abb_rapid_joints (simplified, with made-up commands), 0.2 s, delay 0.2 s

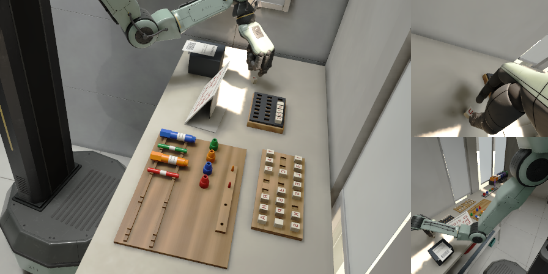R joints -46 25 86 -35 -97 65, 575 347 59, 0 2 -100, 88 -47 0, 11, tips 19 34 148, 21 77 150, 8 52 90, -13 49 80. Torso joints 638. Base. Camera 767 -869 805, -20 72 -67, 93 36 11
MoveAbsJ [-45.6,25.0,86.3,-35.1,-97.1,65.2], v10, fine, tool0;
g_MoveTo 11.4;
Set_thumb [19.0,34.1,148.5];
Set_index [20.7,77.2,149.7];
Set_middle [8.0,52.1,89.9];
Set_ring [-13.5,48.7,79.9];
Set_torso [638.2];
Set_base [0.0,0.0,0.0];

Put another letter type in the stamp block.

MoveAbsJ [-46.7,29.1,77.2,-37.9,-102.2,79.0], v200, fine, tool0;
g_MoveTo 11.6;
Set_thumb [18.9,34.6,148.4];
Set_index [20.1,77.5,149.6];
Set_middle [7.9,52.1,90.0];
Set_ring [-13.5,48.7,80.1];
